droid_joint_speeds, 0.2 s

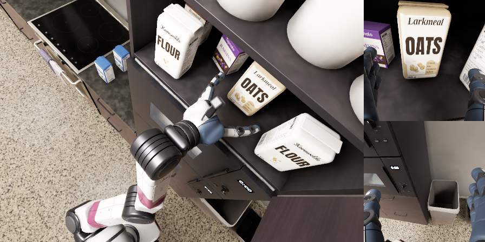R joints 157 101 89 143 109 73 -58, 335 -297 1412, 83 43 -36, 43 -90 -7, 126, tips 0 -75 145, 23 74 147, 0 74 147, -23 74 147. L joints 136 -17 -138 47 -45 92 -105, 569 237 1806, 98 4 -21, 5 -100 0, 126, tips 0 76 145, 23 -74 147, 0 -74 147, -23 -74 147. Torso joints 312. Camera 288 175 2212, 33 21 -92, 82 -55 17

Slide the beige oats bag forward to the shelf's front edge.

[0.00, 0.00, 0.00, 0.00, 0.00, 0.00, 0.00, 0.00, 0.000, 0.000, 0.000, 0.000, 0.000, 0.000, 0.000, 0.000, 0.000, 0.000, 0.000, 0.000, -0.08, 0.01, -0.01, -0.08, 0.00, -0.24, 0.07, 0.00, 0.000, 0.000, 0.000, 0.000, 0.000, 0.000, 0.000, 0.000, 0.000, 0.000, 0.000, 0.000, 0.000]
